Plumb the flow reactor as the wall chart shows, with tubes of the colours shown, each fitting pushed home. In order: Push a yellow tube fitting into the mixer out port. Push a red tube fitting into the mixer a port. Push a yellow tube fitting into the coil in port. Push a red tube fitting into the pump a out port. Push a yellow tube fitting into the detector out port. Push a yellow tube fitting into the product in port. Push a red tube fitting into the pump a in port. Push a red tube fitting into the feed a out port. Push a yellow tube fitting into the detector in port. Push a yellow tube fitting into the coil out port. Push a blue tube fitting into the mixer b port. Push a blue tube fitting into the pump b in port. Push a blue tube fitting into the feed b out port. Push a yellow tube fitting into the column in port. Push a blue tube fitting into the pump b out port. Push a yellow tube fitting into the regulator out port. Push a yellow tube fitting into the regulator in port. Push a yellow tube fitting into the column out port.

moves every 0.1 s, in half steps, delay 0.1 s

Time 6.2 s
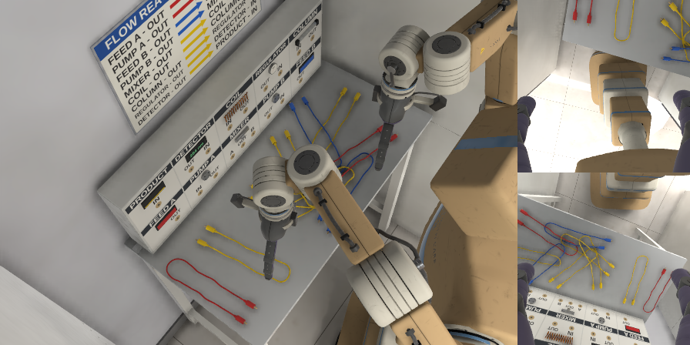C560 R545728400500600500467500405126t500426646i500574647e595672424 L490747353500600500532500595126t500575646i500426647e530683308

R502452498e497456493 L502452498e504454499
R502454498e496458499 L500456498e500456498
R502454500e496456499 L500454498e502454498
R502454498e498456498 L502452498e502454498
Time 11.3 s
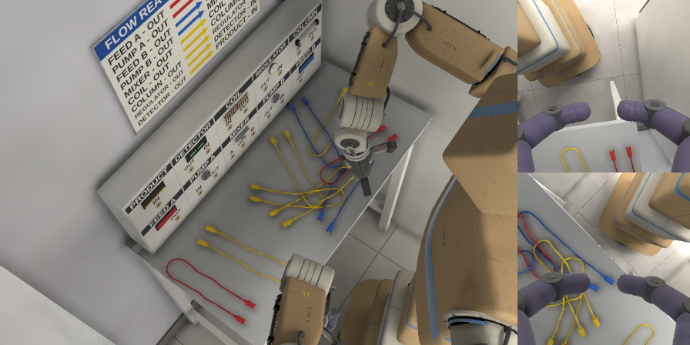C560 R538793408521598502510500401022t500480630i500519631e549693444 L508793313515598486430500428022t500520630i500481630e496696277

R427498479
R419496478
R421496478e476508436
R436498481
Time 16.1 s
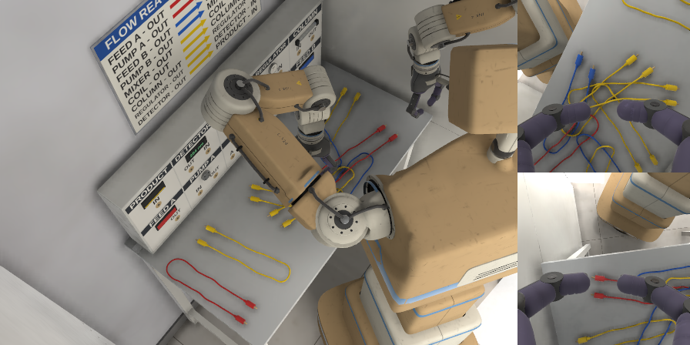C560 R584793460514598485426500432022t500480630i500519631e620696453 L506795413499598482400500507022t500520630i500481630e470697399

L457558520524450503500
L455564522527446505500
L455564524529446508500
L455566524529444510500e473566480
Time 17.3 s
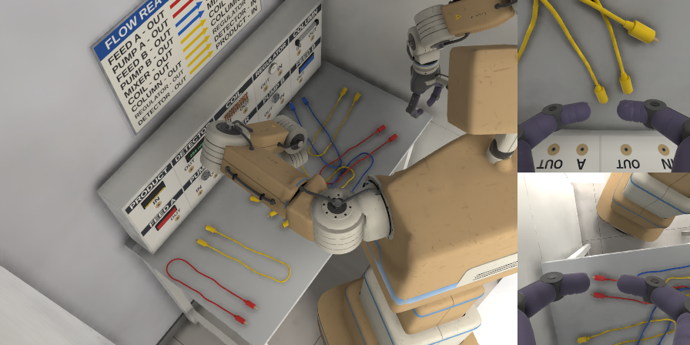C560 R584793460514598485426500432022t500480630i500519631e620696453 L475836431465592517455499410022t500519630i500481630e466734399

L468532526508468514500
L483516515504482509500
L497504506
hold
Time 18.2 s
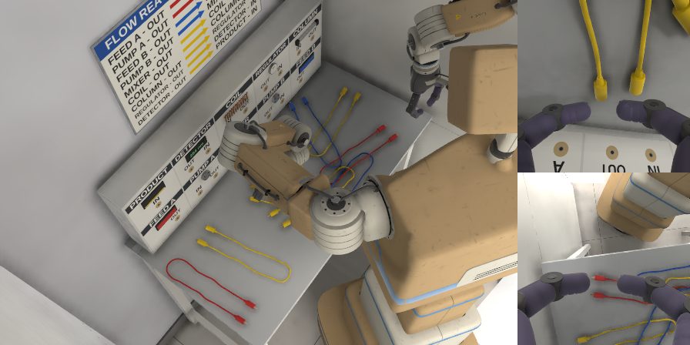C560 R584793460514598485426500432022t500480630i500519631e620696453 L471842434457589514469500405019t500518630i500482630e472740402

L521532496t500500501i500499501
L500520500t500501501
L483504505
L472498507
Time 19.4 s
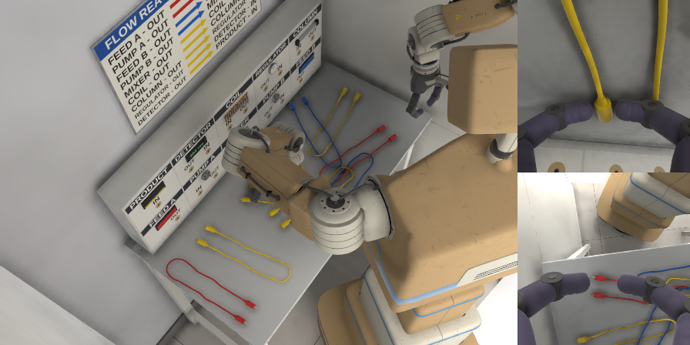C560 R584793460514598485426500432022t500480630i500519631e620696453 L467849437457589514469500405017t500518630i500483630e473744401

hold
L498500500500490500500
L496504501500482500500e520508512
L496504499500484500500
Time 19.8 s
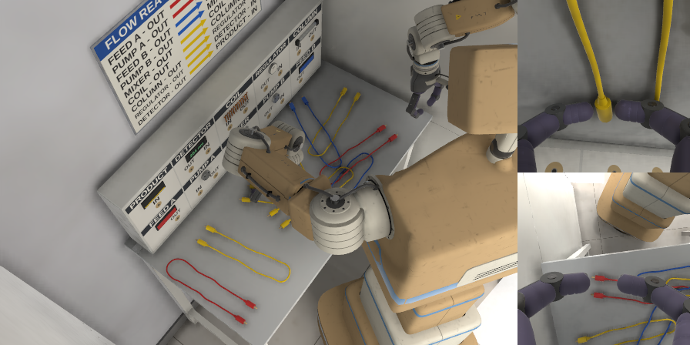C560 R584793460514598485426500432022t500480630i500519631e620696453 L467849437456589511475500403017t500517630i500483630e474745402

hold
hold
hold
Lt500497500i500503500
L502498498t500495500i500505500
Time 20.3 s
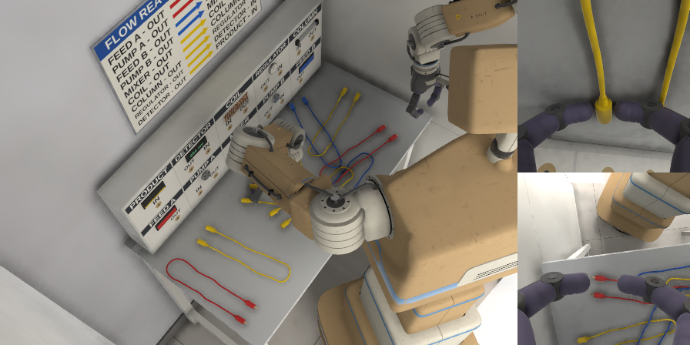C560 R584793460514598485426500432022t500480630i500519631e620696453 L466850437456589510478500402017t500517630i500483630e475745403

hold
Lt500497501i500504501
Lt500496497i500509495
Lt500488491i500520486
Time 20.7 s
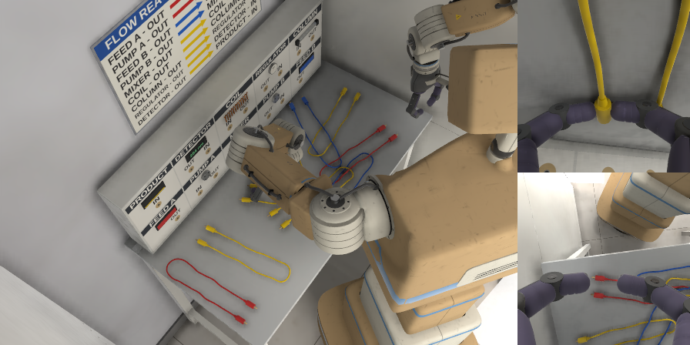C560 R584793460514598485426500432022t500480630i500519631e620696453 L466850437456589510478500402010t500513630i500486631e475745403

Lt500482486i500528476
Lt500485489i500525481
Lt500486492i500522486
Lt500490494i500517490
Lt500492495i500515492
hold
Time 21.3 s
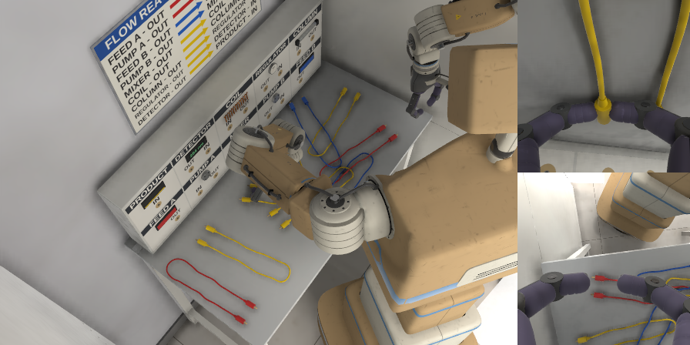C560 R584793460514598485426500432022t500480630i500519631e620696453 L466850437456589510478500403008t500512629i500488630e475745403

hold
L505490497
L507480497
L509468496
L511458494500504502500
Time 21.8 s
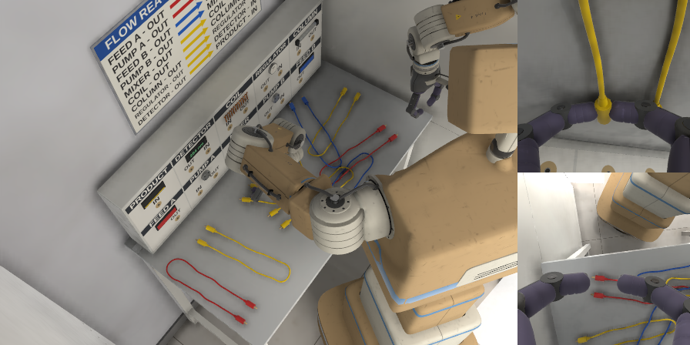C560 R584793460514598485426500432022t500480630i500519631e620696453 L467848437456589510478500403008t500512629i500488630e474744403

L520440500500512502500
L531432508500522500500t500491494i500516490
L541442532500528500500
L542466557500530500500t500489493i500519488e527476528
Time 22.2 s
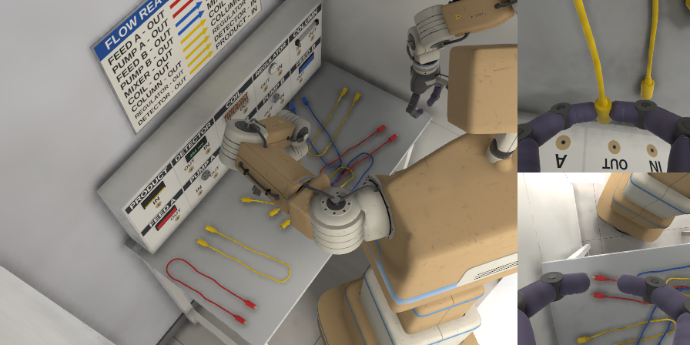C560 R584793460514598485426500432022t500480630i500519631e620696453 L471836438457589515467500406008t500512629i500488630e471736403

L524496576500530500500
L498518583500530502500t500492496i500515492
L474532570500528500500t500490494i500518489
L462532558500526500500t500488492i500521486
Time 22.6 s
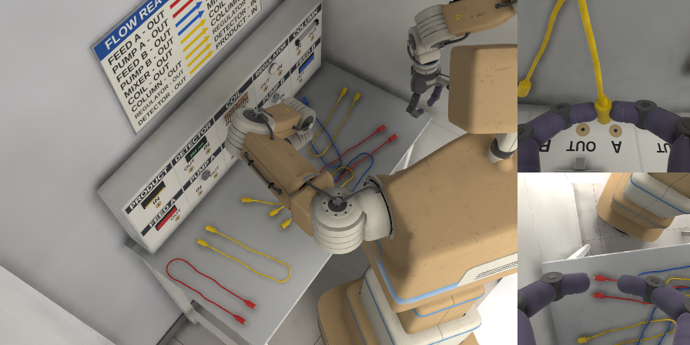C560 R584793460514598485426500432022t500480630i500519631e620696453 L474837454461589523449499414008t500512629i500488630e477737407

L461524541502518500500t500485490i500523483e503528494
L470516527502510500500t500483489i500526481
L483508513t500482487i500528478
Lt500485489i500525482
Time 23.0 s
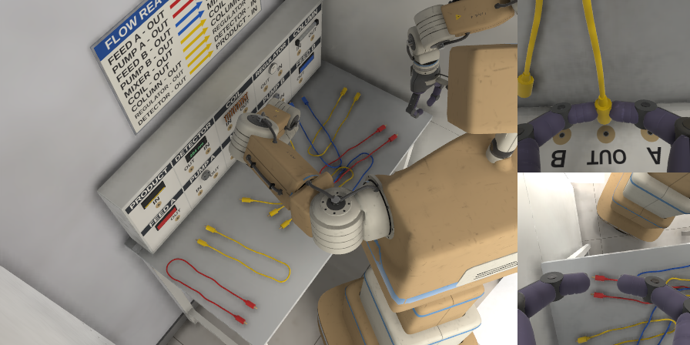C560 R584793460514598485426500432022t500480630i500519631e620696453 L468842462464589527440500420007t500512629i500488630e477740407

Lt500488492i500520487
Lt500492495i500515491
hold
hold
L491492502498502498500
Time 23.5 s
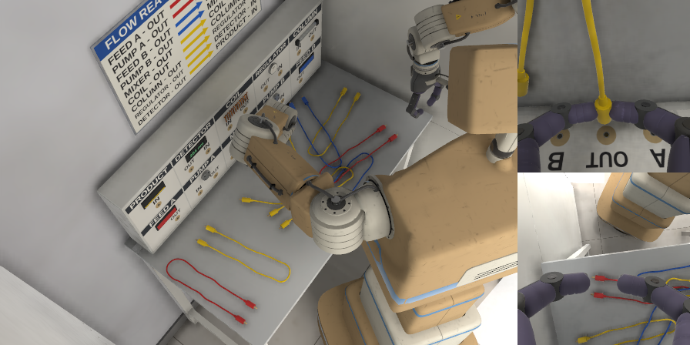C560 R584793460514598485426500432022t500480630i500519631e620696453 L467843463464589528439500421007t500512629i500488630e477741406

L484488507497502495500
L482488511
L486492509
L488494508
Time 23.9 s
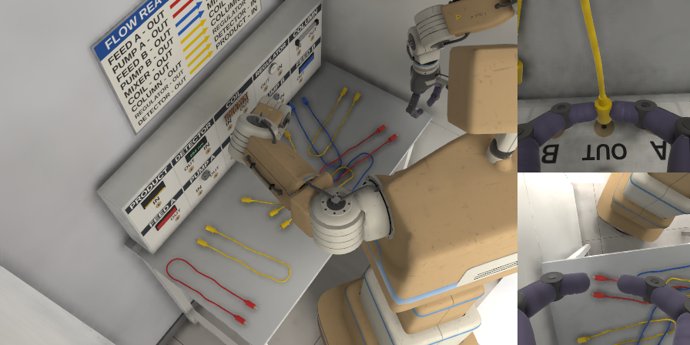C560 R584793460514598485426500432022t500480630i500519631e620696453 L464841464466590527438500421007t500512629i500488630e477740406

L488494508
hold
Lt500490494i500518489
L496496501t500487492i500521486
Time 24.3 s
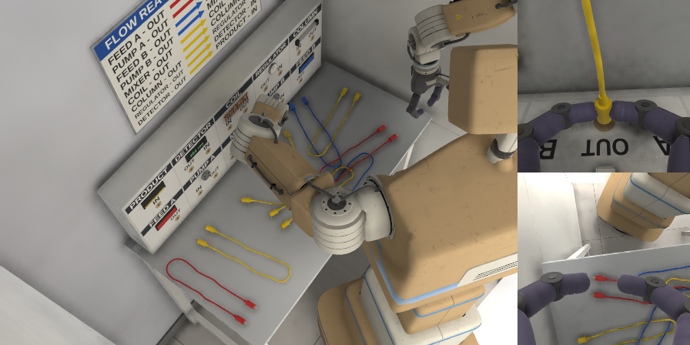C560 R584793460514598485426500432022t500480630i500519631e620696453 L462841466466590526438500421007t500512629i500488630e478740407

Lt500486490i500523483
Lt500484489i500526481
Lt500481486i500529476
L493494503
L491494506t500480486i500530476
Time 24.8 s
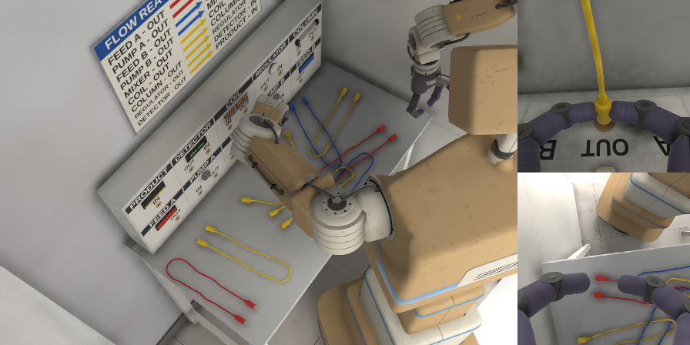C560 R584793460514598485426500432022t500480630i500519631e620696453 L462841466466590526438500421007t500512629i500488630e478741407

L488492508
L486492509
L484490511
L482490511
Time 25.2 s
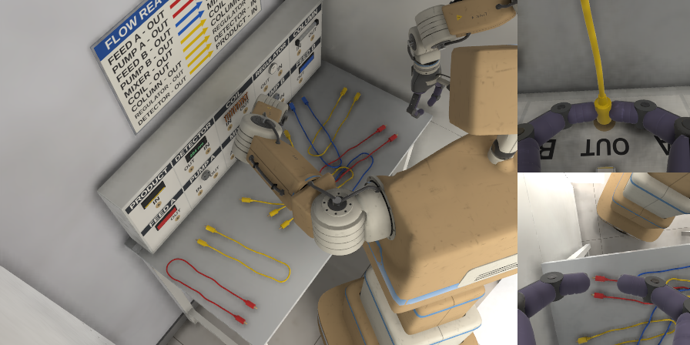C560 R584793460514598485426500432022t500480630i500519631e620696453 L461841466467591526438500421007t500512629i500488630e479741407

L484492509
hold
L491492506
L493494503
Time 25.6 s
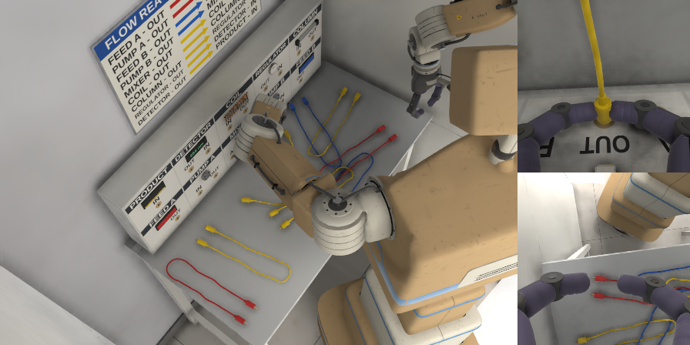C560 R584793460514598485426500432022t500480630i500519631e620696453 L461841467467591526438500422007t500512629i500488630e479741407

hold
hold
hold
L498494500t500485489i500524483
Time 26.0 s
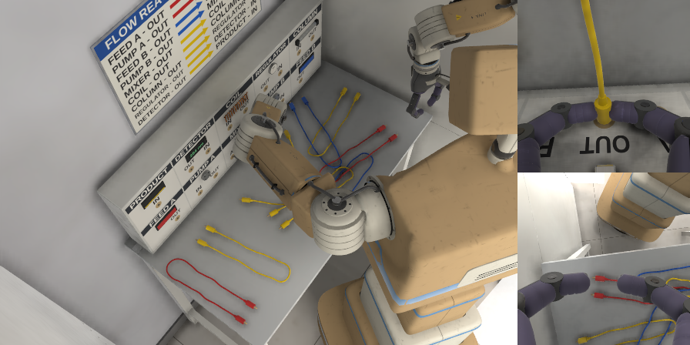C560 R584793460514598485426500432022t500480630i500519631e620696453 L461841467467590526438500421007t500512629i500488630e479741407

L503492496t500494497i500510496
L505484493t500501500i500499500
L510472490t500503500i500497500
L520458481498504500500t500505499i500495499
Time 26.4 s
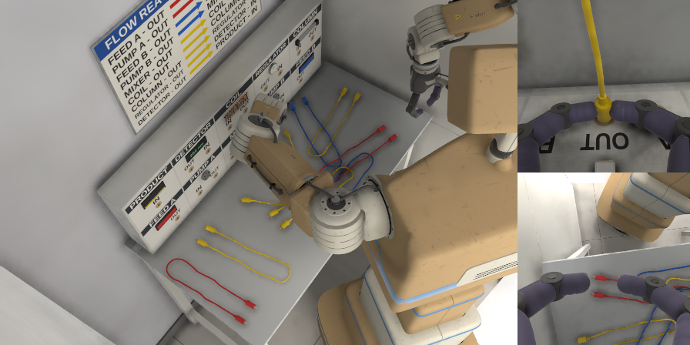C560 R583793460514598485426500432022t500480630i500519631e620696453 L461839466466590527438500421009t500513630i500487630e477739407

L532448474498508498500t500507500i500494500
L549438461495518495500
L563432449491528492500e463440481
L572436443488534489500e467444479
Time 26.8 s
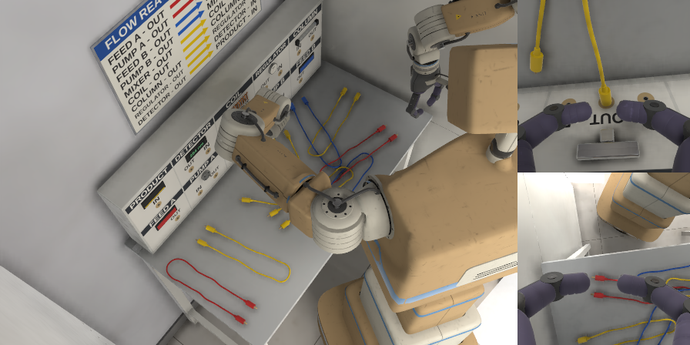C560 R584793460514598485426500432022t500480630i500519631e620696453 L470828459472592528430500429021t500520629i500482630e469729403

L577440438488536489500e473448480
L577446438487534491500
L578446436485534493500
L582444437485536493500
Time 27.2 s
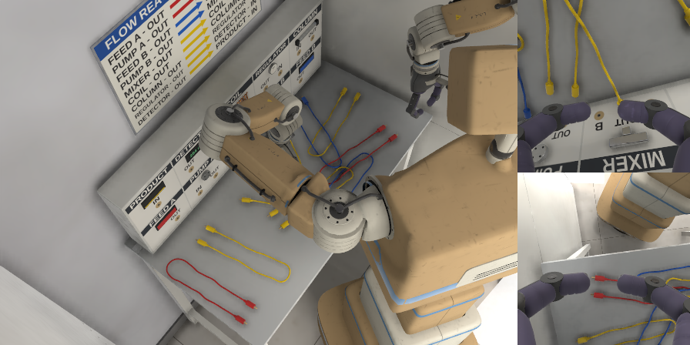C560 R584793460514598485426500432022t500480630i500519631e620696453 L484818449483595526416500446022t500520630i500481630e464721399

L582446437485536493500
L581448439483534493500
L584446437483536495500e520458514
L582446437482536497500e529456520
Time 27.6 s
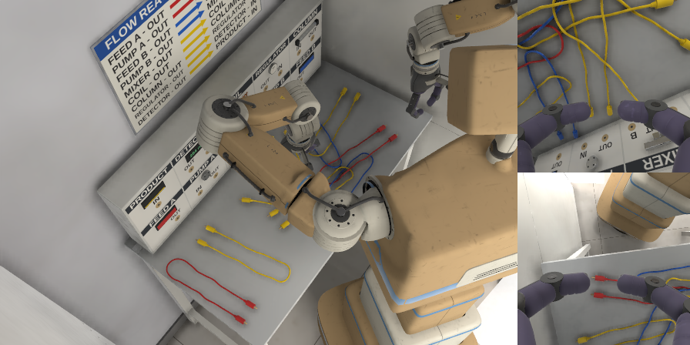C560 R584793460514598485426500432022t500480630i500519631e620696453 L500808436493598520405500468022t500520630i500481630e464714399

L584446437484536497500e536458523
L581448439484534497500e537460521
L577450440484534499500e542462525
L565458450486526499500e541466520
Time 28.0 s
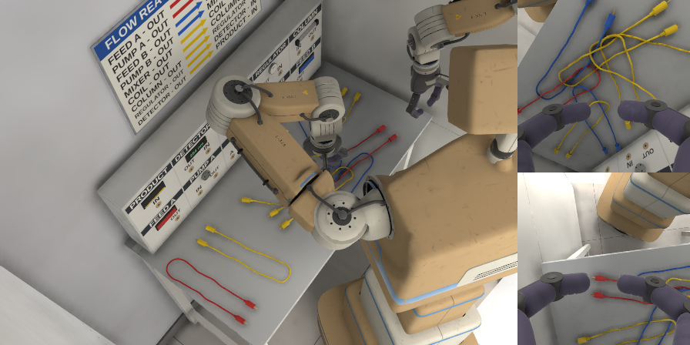C560 R584793460514598485426500432022t500480630i500519631e620696453 L516797424499599511400500492022t500520630i500481630e471705402

L552468461490518500500
L531482478494510499500
hold
hold
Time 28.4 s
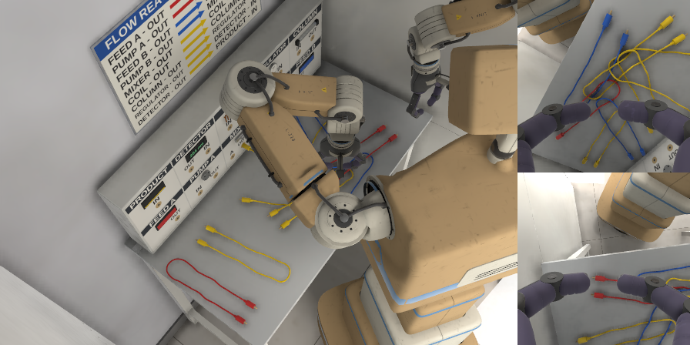C560 R584793460514598485426500432022t500480630i500519631e620696453 L524792417500600506400500504022t500520630i500481630e478699406

hold
L503498496 B500499504
B502498517
B504495535
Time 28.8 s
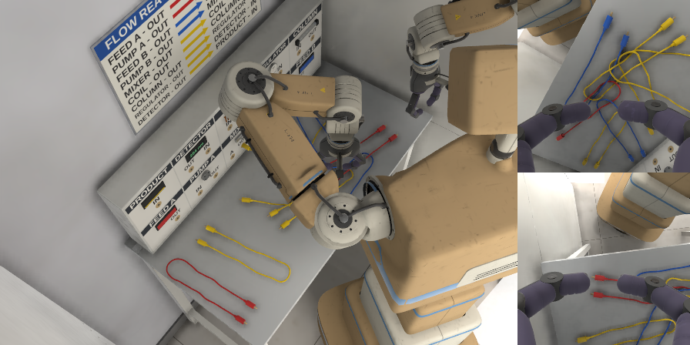C560 R583793460515598485428500431022t500480630i500519631e619696454 L524792416500600506400500502022t500520630i500481630e477699404

B506493552
B506492562
B507491566
B507491564
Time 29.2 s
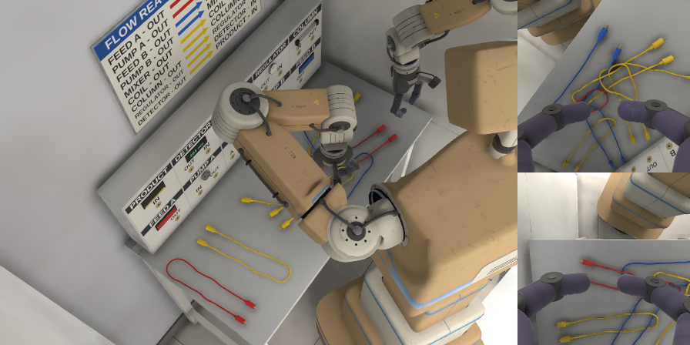C560 R571793462517598487438500421022t500480630i500519631e610696459 L519792410499600505401500488022t500520630i500481630e475699394

B506493557
B504495543
B502497526
hold
